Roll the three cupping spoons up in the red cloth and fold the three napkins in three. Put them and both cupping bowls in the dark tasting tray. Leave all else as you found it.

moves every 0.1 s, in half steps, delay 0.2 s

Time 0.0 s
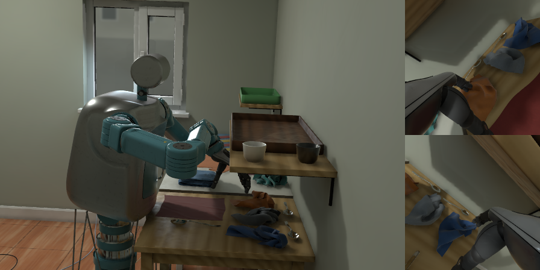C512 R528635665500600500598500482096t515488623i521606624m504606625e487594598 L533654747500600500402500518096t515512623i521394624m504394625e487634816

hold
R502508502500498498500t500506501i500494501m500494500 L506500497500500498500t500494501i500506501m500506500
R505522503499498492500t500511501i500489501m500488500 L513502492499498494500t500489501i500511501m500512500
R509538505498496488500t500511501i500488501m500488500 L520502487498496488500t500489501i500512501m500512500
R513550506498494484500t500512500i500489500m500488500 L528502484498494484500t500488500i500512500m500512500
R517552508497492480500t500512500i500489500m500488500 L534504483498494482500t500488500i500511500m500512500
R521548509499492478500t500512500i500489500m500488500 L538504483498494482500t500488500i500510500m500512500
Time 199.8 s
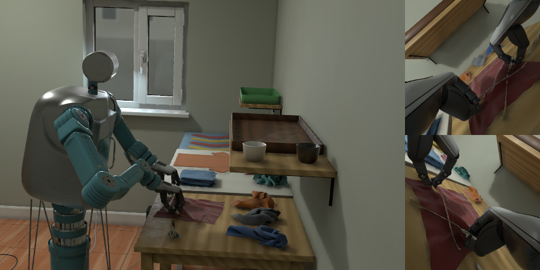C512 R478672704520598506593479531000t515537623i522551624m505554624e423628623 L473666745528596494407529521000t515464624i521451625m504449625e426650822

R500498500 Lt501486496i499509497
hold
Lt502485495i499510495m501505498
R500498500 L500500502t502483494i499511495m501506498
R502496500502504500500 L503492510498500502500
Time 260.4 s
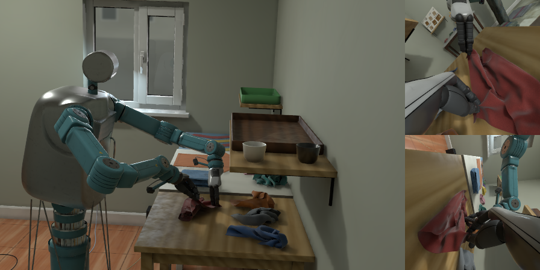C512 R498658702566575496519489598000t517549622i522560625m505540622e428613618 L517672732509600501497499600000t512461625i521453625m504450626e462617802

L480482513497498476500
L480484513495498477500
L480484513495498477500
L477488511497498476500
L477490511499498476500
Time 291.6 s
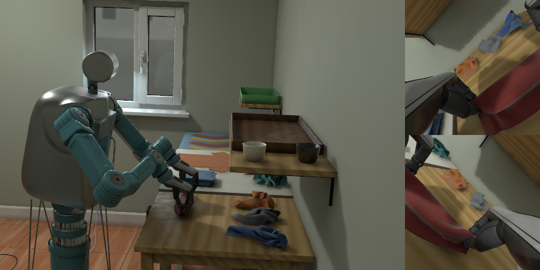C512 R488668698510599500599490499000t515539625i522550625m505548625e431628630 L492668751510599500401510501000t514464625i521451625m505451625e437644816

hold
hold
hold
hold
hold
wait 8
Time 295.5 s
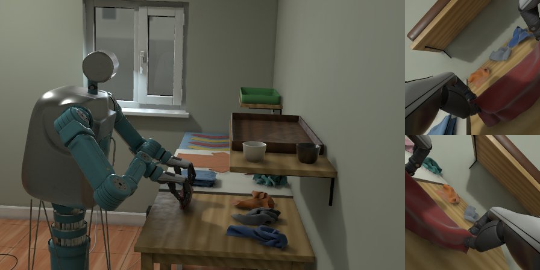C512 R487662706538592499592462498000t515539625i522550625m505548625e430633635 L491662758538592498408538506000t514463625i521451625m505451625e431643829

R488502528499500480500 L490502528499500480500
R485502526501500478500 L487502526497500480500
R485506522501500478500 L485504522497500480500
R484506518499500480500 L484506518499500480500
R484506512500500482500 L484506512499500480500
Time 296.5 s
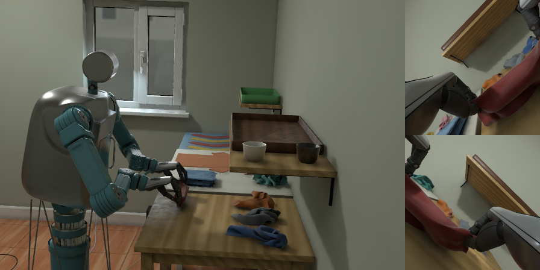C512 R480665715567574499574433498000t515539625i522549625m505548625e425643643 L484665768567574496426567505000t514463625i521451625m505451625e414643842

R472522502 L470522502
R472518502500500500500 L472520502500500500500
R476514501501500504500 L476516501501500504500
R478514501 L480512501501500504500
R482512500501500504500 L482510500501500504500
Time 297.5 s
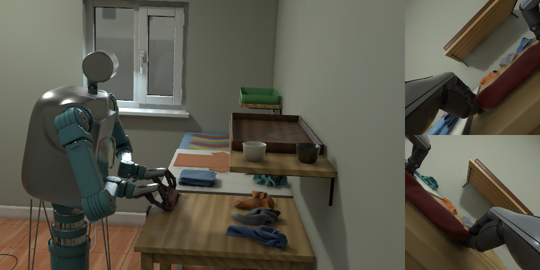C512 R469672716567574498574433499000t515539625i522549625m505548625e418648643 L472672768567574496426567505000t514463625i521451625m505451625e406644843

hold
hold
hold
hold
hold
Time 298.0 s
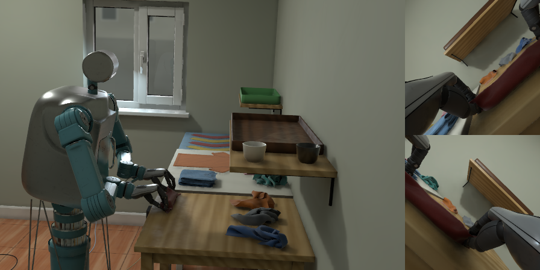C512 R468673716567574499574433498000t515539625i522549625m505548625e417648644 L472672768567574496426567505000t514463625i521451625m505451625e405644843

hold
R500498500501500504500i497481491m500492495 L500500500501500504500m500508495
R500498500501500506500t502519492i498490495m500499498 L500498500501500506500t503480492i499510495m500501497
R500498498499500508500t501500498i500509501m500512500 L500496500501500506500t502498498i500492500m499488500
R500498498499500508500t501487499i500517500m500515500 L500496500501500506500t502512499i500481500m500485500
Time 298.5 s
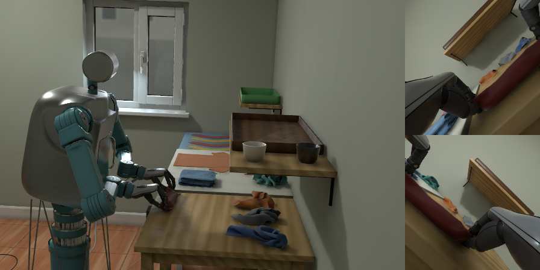C512 R468673716566575499575434498000t515539625i522550625m504548625e417648643 L472672768566575496425566505000t514463625i521452625m505452625e406644843

R502496500501500506500t501483500i499520501m500519501e510496501 L502496502501500508500t502516500i500480501m500481501
R502496500501500506500i499514499 L502498502499500508500i500485500m500488501
R500498500499500508500t500494500i500505499 L500498500499500508500t500506500i500495500m500494500
R500498500499500508500m500502500 L498498500501500506500
L500498500
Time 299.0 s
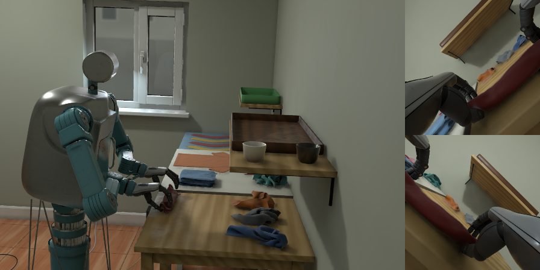C512 R468672716561579499579439498030t515525624i521570626m504569625e419647643 L472672769561579496421561505031t516476624i521430626m504430626e407644844

R500500500
Lt500499500
hold
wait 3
R500498498501500504500 L501498504501500506500
R501496494501500506500 L503496506501502510500
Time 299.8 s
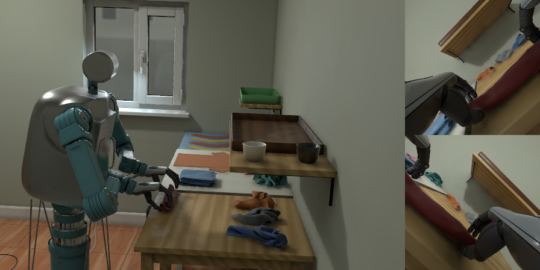C512 R468672716559581499581441498031t515524624i521570625m504570625e419647643 L472671769559581497420559505031t516476624i521430626m504430625e407644844

R503494490499498510500 L505492509500502514500
R502492488500498514500 L505490509500504516500
R504488485500498514500 L505488509500504518500e524478515
R506486485500498514500 L507486509503504520500
R506486483500496516500 L509484509503504522500
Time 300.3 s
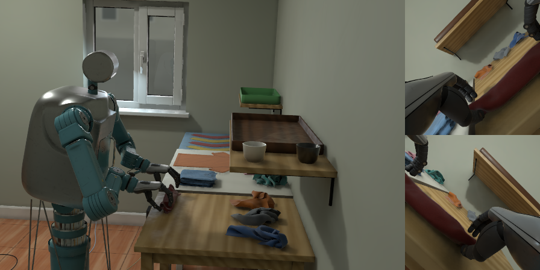C512 R468671714553585499585447499031t515524624i521570625m504570625e420645641 L472670770551586496414551507031t516476624i521430626m504430625e409641846

R508484483500496516500 L509484507503506520500
R512482482500496516500 L515482506503506520500
R516480482499494518500 L521480505503506520500
R524476481499494518500e525464476 L527478504503508520500
R530474480500494518500e527460476 L531478502502508518500
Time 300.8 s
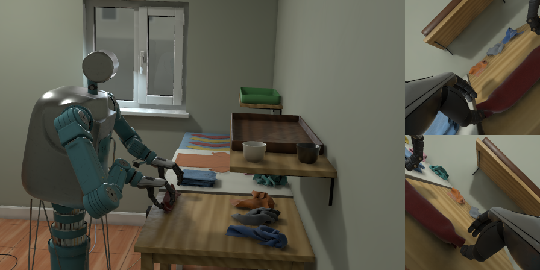C512 R469668710542591501591458501031t515524624i521570625m504570625e422640635 L474667772537593496408537512031t516476624i521430626m504430625e416636849

R531476479500494516500 L535478501502508518500
R531476479500494516500 L534478499502508518500
R531478479500494512500 L532478496502506512500
R531478479499494508500 L529478494501504508500
R533480477499496508500 L529480492501504506500
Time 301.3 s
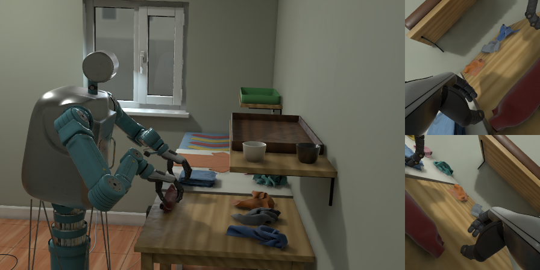C512 R475662705527596502596473507031t515524624i521570625m504570625e427631629 L481662773520598497404520519031t516476624i521430626m504430625e426630849

R535480477499496508500 L529482488501506506500
R535482477499496506500 L528484486501506506500
R533484479499496506500 L528484486501504506500
R530488482501496506500 L524486487501502504500
R526490484501496504500 L520488487500502502500
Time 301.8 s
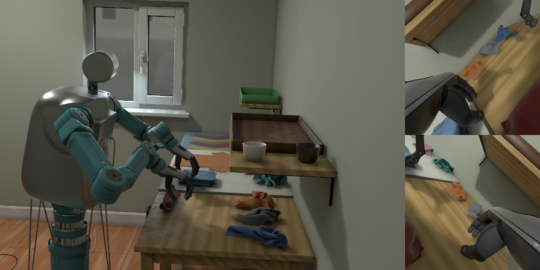C512 R485656699518598502598482512031t515524624i521570625m504570625e430623625 L489656770512599497404512524031t516476624i521430626m504430625e434628845

R520492487 L515490490502502502500
R515492490500498502500 L511494492502502502500
R507496495 L505498495
hold
hold
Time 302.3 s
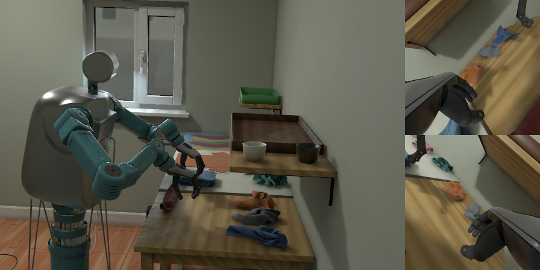C512 R490654695514599502598485514031t515524624i521570625m504570625e430620623 L493653767509600498404509526031t516476624i521430626m504430625e439627840

L512504498500504500500t500498500i500502500m500502500
L524508497500508502500t500496500i500504500m500501500e506490501
L533512493498512502500t499499500i500502500m500502500
L541514492500514502500t500496499i500504499m500502500
L545518492500514502500t500501500i500499500m500501500
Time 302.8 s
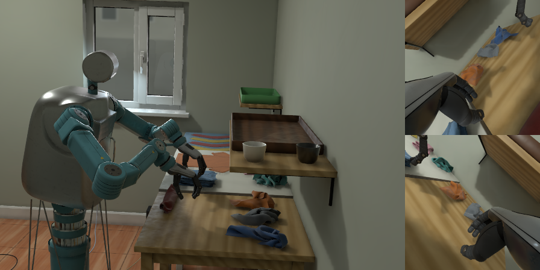C512 R491653694514599503598486515031t515524624i521570625m504570625e430619623 L496654767508600498405508529028t516474624i521432626m504431625e440626840

L547516491500516500500
L547516489500516500500
L547516489500516502500
L547518489500516502500
L547518487500516502500
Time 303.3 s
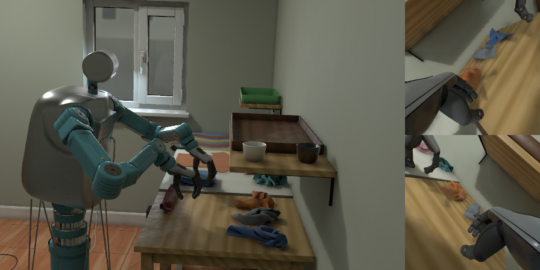C512 R491653695514599503598486515031t515524624i521570625m504570625e430619623 L508658764506600498410507542027t515474624i521432625m504432625e444625837

L547516487500514500500
L547516487500512502500
L547516487500510502500
L546516485502508502500
L544516484502508502500
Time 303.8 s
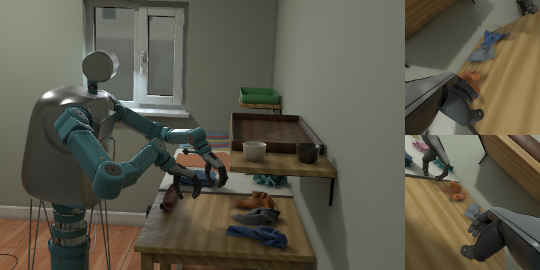C512 R491653695514599502598486515031t515524624i521570625m504570625e430619623 L520663761503600497416504554027t515474624i521432626m504432625e450624829

L544516482502510502500
L544514484502508502500
L544514484502508502500
L538512485502508502500
L532510485
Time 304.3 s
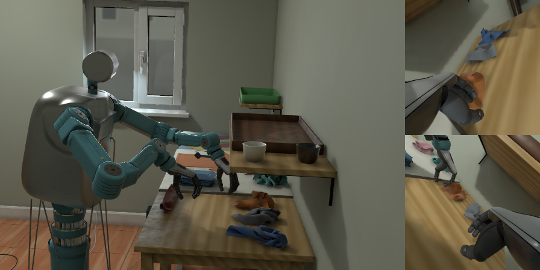C512 R491653695514599502598486515031t515524624i521570625m504570625e430619623 L531667757501600499420501560027t515474624i521432626m504432625e457621818

L523508491500504500500
L517506492500504500500
hold
hold
hold
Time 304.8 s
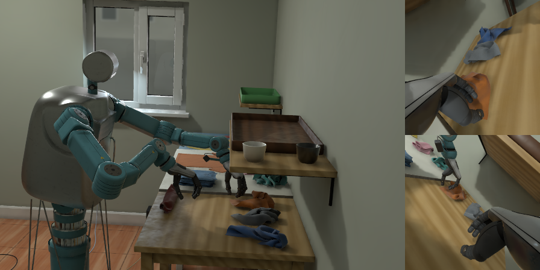C512 R491653694514599503598486515031t515524624i521570625m504570625e430619623 L539670754499600500424499565027t515474624i521432626m504432625e461618807

hold
hold
L500506502i500501500
L501514504t500494499i500505499m500502500
L501522504t500499500i500502500
L500524502t500496499i500503499
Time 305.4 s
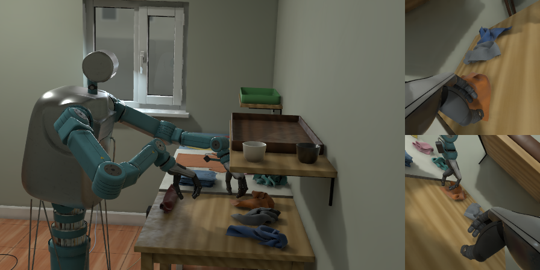C512 R491653694514599503598486515031t515524624i521570625m504570625e430619623 L540670754499600500424499565027t515474624i521432626m504432625e461618807

L500522502t501489498i499508498m500504499
L500516502t500501500i500501500m500501500
L500510500t500495499i500504499m500503499
L500508500t499506502i500495502m500498501
L500510500i500494501
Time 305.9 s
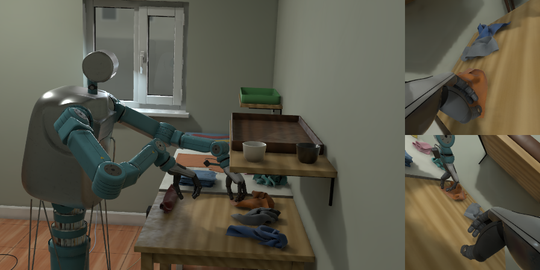C512 R491653694514599503598486515031t515524624i521570625m504570625e430619623 L540675754499600500424500565013t516466623i521440624m504436624e461620805

Lt499506502i500493502
L498512502t500505501i501494501m500497501
Lt500506501i501495501
Li501494501
Lt500507501m499498501
hold
R502500500 Lt499507502
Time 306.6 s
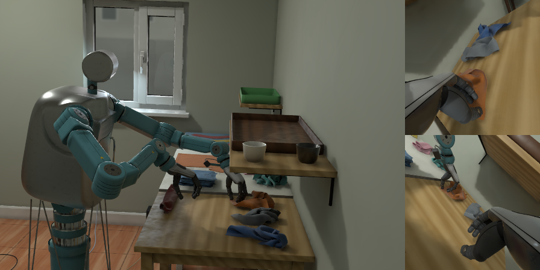C512 R491653694514599503598486515031t515524624i521570625m504570625e430619623 L540675754500600500424500565018t515469624i521436625m504435625e461620805

Lt499507502i500495502
Lt500503501i500499501m500501501
L499512504t500497500i500504500m500505500
Lt500496500i500506500
L497510505m500505500
Lt500496500i500506500m500505500
Lt500496500i500506500m500505500
L499512504t500496500i500506500m500505500
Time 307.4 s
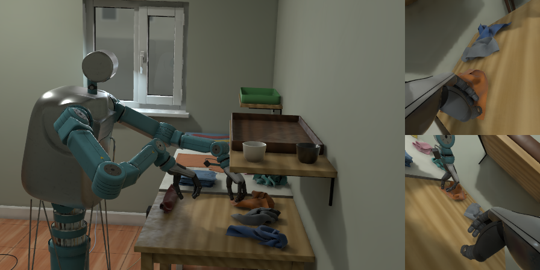C512 R491653694514599503598486515031t515524624i521570625m504570625e430619623 L540675754500600500424500565011t515467624i521440626m504441625e461620805

Lt500496500i500506500m500505500
Lt500496500i500506499m500505500
Lt500495500i500507499m500506500
L497510505t500495500m500505500
Lt500494500m500504500
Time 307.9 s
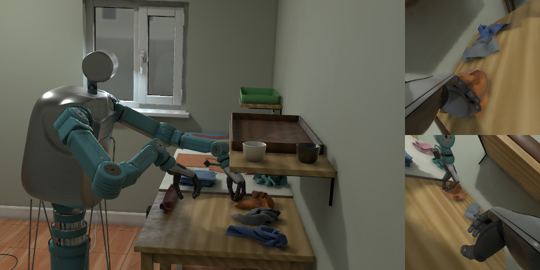C512 R491653694514599503598486515031t515524624i521570625m504570625e430619623 L540675754500600499424500565000t515462624i521448626m504448625e461620805

Lt500494500
Lt500494499i499501499
Lt501488495i498507497m501504498
Lt502477491i498515494m501507496
L500510502t504471487i498520491m501509495
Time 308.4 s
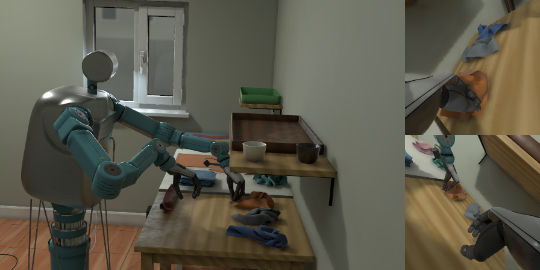C512 R491653694514599503598486515031t515524624i521570625m504570625e430619623 L540675754500600500424500565000t515458626i521450625m503453626e461620805

hold
hold
hold
L500510502
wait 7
L496494503500500498500
L488486504497500496500
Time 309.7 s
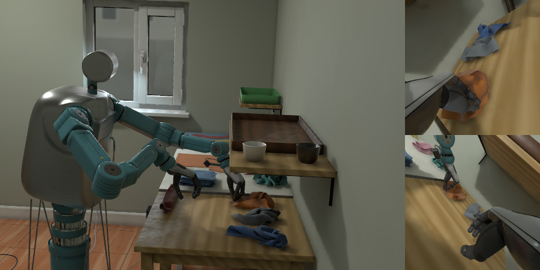C512 R491653694514599503598486515031t515524624i521570625m504570625e430619623 L540675754500600500424500565000t514455625i521451625m504455625e461620805

L482476504495500495500
L477472505493500493500
L474472504493500493500
L472474504493500493500
L468476504493502493500
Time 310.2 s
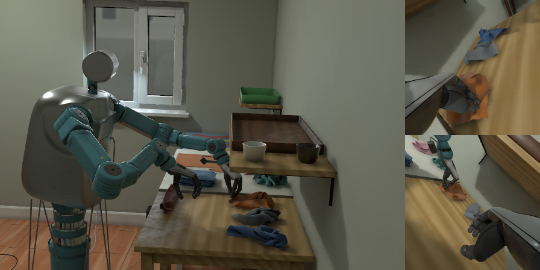C512 R491653694514599503598486515031t515524624i521570625m504570625e430619623 L538672755503600498424504565000t513455624i521451625m504455625e458622812

L466478505495502493500
L464482505495502495500
L460484505493502495500
L459486508493500495500
L461488507493500495500
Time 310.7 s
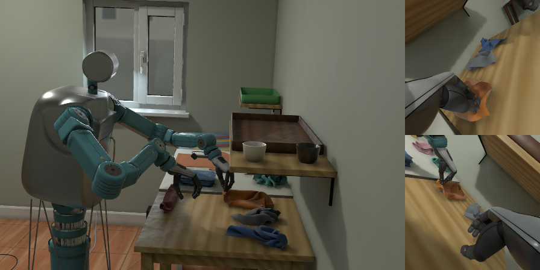C512 R491653694514599503598486515031t515524624i521570625m504570625e430619623 L529665756510599492425513565000t513455624i521451625m504455625e452625823

L468492504495502495500
L476496501497502496500
L488500502
L496500501
hold
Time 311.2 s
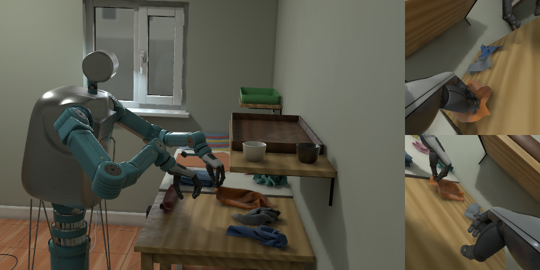C512 R491653694514599503598486515031t515524624i521570625m504570625e430619623 L520662757515598487427520565000t513455624i521451625m504455625e446628831

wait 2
L492492499498500500500
L480480499498500498500
L467468498497502496500
L463462497
L461456495498502498500
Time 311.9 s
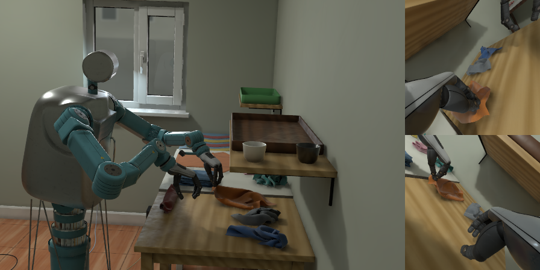C512 R491653694514599503598486515031t515524624i521570625m504570625e430619623 L517660757516598486427521565000t513455624i521451625m504455625e445628833

L463450495496502499500
L467448494495504497500e499482520
L471446494
L477446491
L482442488
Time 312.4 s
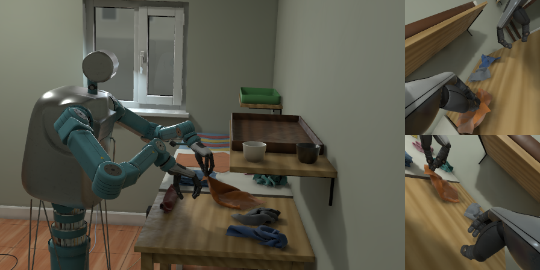C512 R491653694514599503598486515031t515524624i521570625m504570625e430619623 L509649756518597483429524566000t513455624i521451625m504455625e443625838

L484442486500500502500
L484440486503500504500
L486438486
L488438486503502504500
L492438485
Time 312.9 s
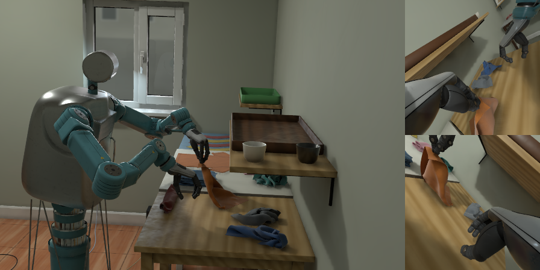C512 R491653694514599503598486515031t515524624i521570625m504570625e430619623 L503634753518597483429525566000t513455624i521451625m504455625e447620837

L494438485503500504500
L496436488
L499436490503500504500
L501438492505500503500
L501438490505500503500
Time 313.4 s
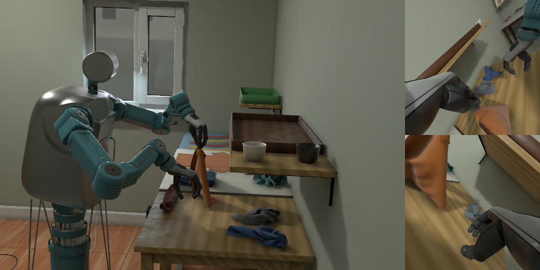C512 R491653694514599503598486515031t515524624i521570625m504570625e430619623 L500616749515598485429521567000t513455624i521451625m504455625e455611832

L501440492505500503500
L499446494503500504500
L499454494503500504500
L501460496
L502468498502500502500
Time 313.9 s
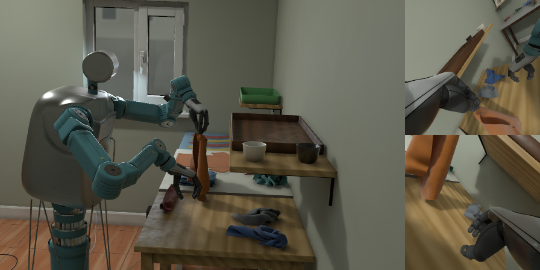C512 R491653694514599503598486515031t515524624i521570625m504570625e430619623 L500602747512599488428517568000t513455624i521451625m504455625e462600826

L500476500
L500488500
hold
hold
hold
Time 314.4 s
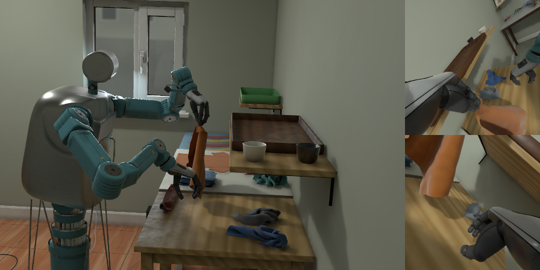C512 R491653694514599503598486515031t515524624i521570625m504570625e430619623 L500593747510599490428514568000t513455624i521451625m504455625e464595823

hold
hold
hold
hold
hold
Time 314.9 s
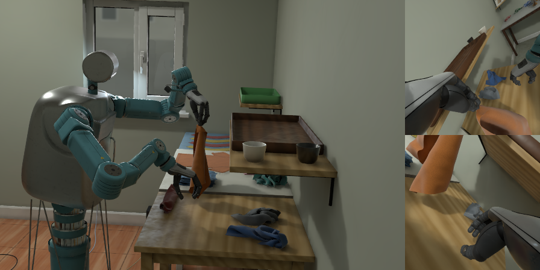C512 R491653694514599503598486515031t515524624i521570625m504570625e430619623 L500593747510599490428514568000t513455624i521451625m504455625e464595823

hold
hold
hold
hold
hold
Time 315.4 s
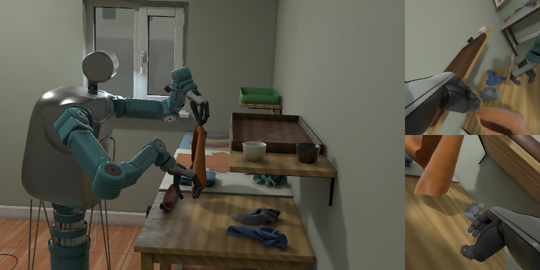C512 R491653694514599503598486515031t515524624i521570625m504570625e430619623 L500593747510599490428514568000t513455624i521451625m504455625e464595823

hold
hold
hold
hold
hold
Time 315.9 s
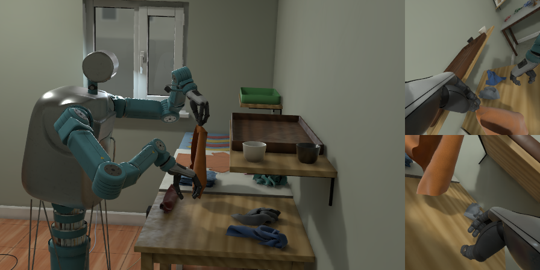C512 R491653694514599503598486515031t515524624i521570625m504570625e430619623 L500593747510599490428514568000t513455624i521451625m504455625e464595823

hold
hold
hold
hold
hold
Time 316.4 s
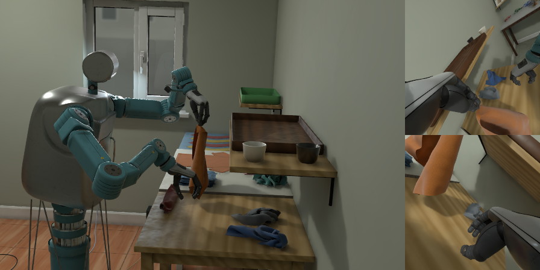C512 R491653694514599503598486515031t515524624i521570625m504570625e430619623 L500593747510599490428514568000t513455624i521451625m504455625e464595823

hold
hold
hold
hold
hold
